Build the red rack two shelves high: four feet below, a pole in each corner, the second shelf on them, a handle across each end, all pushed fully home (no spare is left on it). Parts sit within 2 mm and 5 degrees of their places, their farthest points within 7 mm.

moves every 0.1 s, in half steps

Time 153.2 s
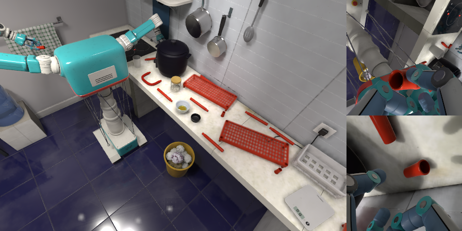C551 R489730664542581459570501571056t500465624i483500579m500535623r467500623e473651622 L259679551565570530475482595017t500512623i483500579m500482627r467500623e235648463

R527534490500504500500
R536548488
R534552487502502500500
R526548488502502500500
R516538490500502500500
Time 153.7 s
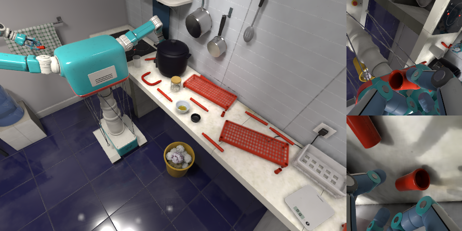C551 R497742661541581458572500570056t500465624i483500579m500535623r467500623e473656624 L259679551565570530475482595017t500512623i483500579m500482627r467500623e235648463

R509530494
R505520497
R502510498
hold
hold
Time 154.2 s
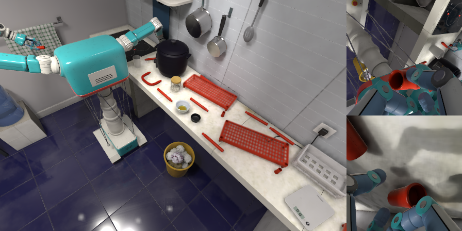C551 R498748660541581457572500569056t500465624i483500579m500535623r467500623e472660625 L259679551565570530475482595017t500512623i483500579m500482627r467500623e235648463

hold
Rt500505502m500496501
hold
Rt500505502
Rt500508500m500496501
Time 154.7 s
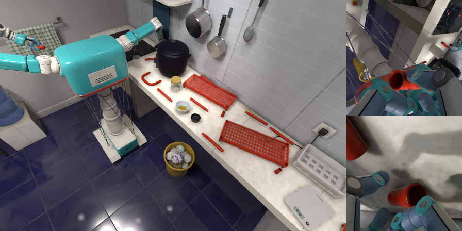C551 R498748660541581458572500569048t500469625i483500579m500531624r467500623e472660625 L259679551565570530475482595017t500512623i483500579m500482627r467500623e235648463

Rt500509500m500496501
Rt500510499
Rt500510498m500496501
Rt500509498m500496501
Rm500496501
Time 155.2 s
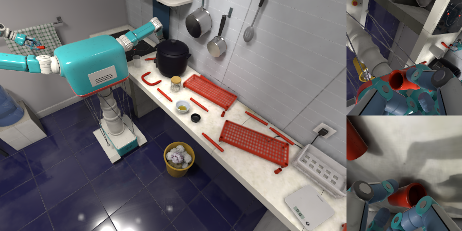C551 R498748660541581458572500569030t500483624i483500579m500527625r467500623e472660625 L259679551565570530475482595017t500512623i483500579m500482627r467500623e235648463

Rm500496501
Rm500496501
Rm500496500
Rm500495498
Rm500494499
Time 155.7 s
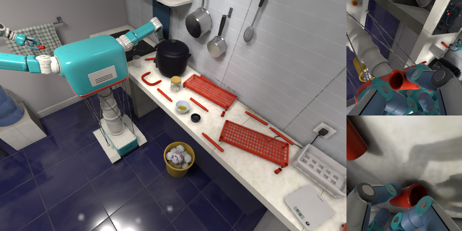C551 R498748660541581458572500569021t500486623i483500579m500521626r467500623e472660625 L259679551565570530475482595017t500512623i483500579m500482627r467500623e235648463

hold
hold
Rt500502499m500496500
Rm500495500
Rt500504498
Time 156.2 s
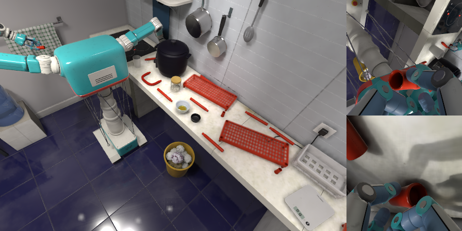C551 R498747660541581458572500569020t500486623i483500579m500519627r467500623e472660625 L259679551565570530475482595017t500512623i483500579m500482627r467500623e235648463

hold
Rt500504498
hold
hold
R496486499
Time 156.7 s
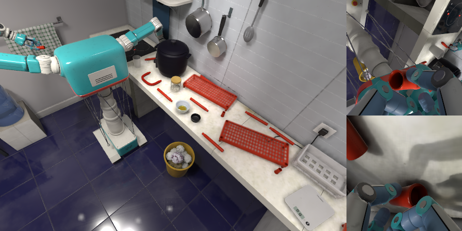C551 R498747660541581458572500569019t500487623i483500579m500519628r467500623e472659625 L259679551565570530475482595017t500512623i483500579m500482627r467500623e235648463

R488470501
R476456501
R462450502500502502500
R441454500505510505500
R424462500508518509500
